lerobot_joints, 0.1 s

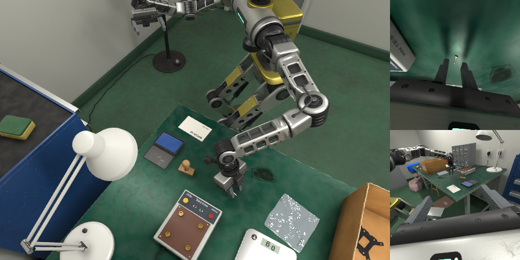R joints 48 32 -22 79 -56 88 -69, 484 -115 228, -15 98 -12, 98 16 10, 110. L joints -1 93 -16 88 -104 83 -59, 308 615 26, -17 29 -94, -86 -50 0, 28. Torso joints 294. Camera 510 896 888, -12 -55 -83, -97 23 -1
{"right_j1.pos": 48.2, "right_j2.pos": 31.6, "right_j3.pos": -22.4, "right_j4.pos": 79.2, "right_j5.pos": -55.9, "right_j6.pos": 87.9, "right_j7.pos": -69.2, "right_grip.pos": 100, "left_j1.pos": -0.8, "left_j2.pos": 92.6, "left_j3.pos": -16.3, "left_j4.pos": 87.9, "left_j5.pos": -104.2, "left_j6.pos": 82.9, "left_j7.pos": -59.2, "left_grip.pos": 26, "t1.pos": 293.8}

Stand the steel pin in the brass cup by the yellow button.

{"right_j1.pos": 48.1, "right_j2.pos": 31.6, "right_j3.pos": -22.4, "right_j4.pos": 79.2, "right_j5.pos": -55.9, "right_j6.pos": 87.9, "right_j7.pos": -69.2, "right_grip.pos": 100, "left_j1.pos": 5.0, "left_j2.pos": 81.9, "left_j3.pos": -12.8, "left_j4.pos": 90.0, "left_j5.pos": -122.4, "left_j6.pos": 97.8, "left_j7.pos": -58.1, "left_grip.pos": 26, "t1.pos": 293.8}
